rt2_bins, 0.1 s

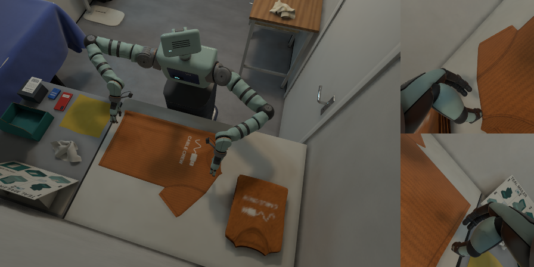R 455 -309 102, 12 0 -99, 99 0 12, 37, tips 13 15 104, 18 64 105, 3 64 105. L 587 310 99, 1 -2 -100, -100 -4 -1, 36, tips 12 -15 104, 18 -64 105, 4 -64 105. Base. Camera 950 332 1315, -40 -11 -91, -28 96 1

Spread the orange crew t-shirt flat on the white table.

0 128 128 128 128 128 128 140 128 128 128 128 128 128 128 128 128 129 124 129 129 129 126 140 128 128 128 128 128 128 128 128 128 128 128 128
